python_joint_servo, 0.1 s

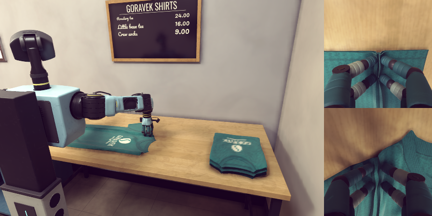R joints 78 30 -102 53 93 -69 -156, 588 -262 16, 0 0 -100, -100 0 0, 13, tips 18 -15 131, 19 14 130, -19 14 130, -19 -14 130. L joints 54 33 -51 54 -124 86 12, 580 326 14, 1 0 -100, 100 1 1, 5, tips 19 12 129, 19 -9 128, -19 -9 128, -19 11 129. Torso joints 710. Base. Camera -613 -737 668, 90 27 -34, 28 -96 -3
right.servo_j([1.368, 0.531, -1.786, 0.933, 1.618, -1.205, -2.728])
right.gripper.move(0.013)
right.move_thumb(0.018, -0.015, 0.131)
right.move_index(0.019, 0.014, 0.130)
right.move_middle(-0.019, 0.014, 0.130)
right.move_ring(-0.019, -0.014, 0.130)
left.servo_j([0.949, 0.571, -0.883, 0.940, -2.163, 1.495, 0.215])
left.gripper.move(0.005)
left.move_thumb(0.019, 0.012, 0.129)
left.move_index(0.019, -0.009, 0.128)
left.move_middle(-0.019, -0.009, 0.128)
left.move_ring(-0.019, 0.011, 0.129)
torso.move(0.710)
base.move(0.000, 0.000, 0.000)

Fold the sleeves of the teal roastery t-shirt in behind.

right.servo_j([1.364, 0.534, -1.787, 0.939, 1.617, -1.204, -2.725])
right.gripper.move(0.000)
right.move_thumb(0.018, 0.005, 0.121)
right.move_index(0.019, -0.016, 0.113)
right.move_middle(-0.019, -0.016, 0.113)
right.move_ring(-0.019, 0.016, 0.113)
left.servo_j([0.939, 0.577, -0.884, 0.948, -2.161, 1.496, 0.219])
left.gripper.move(0.000)
left.move_thumb(0.019, -0.001, 0.124)
left.move_index(0.019, 0.008, 0.120)
left.move_middle(-0.019, 0.008, 0.120)
left.move_ring(-0.019, -0.008, 0.120)
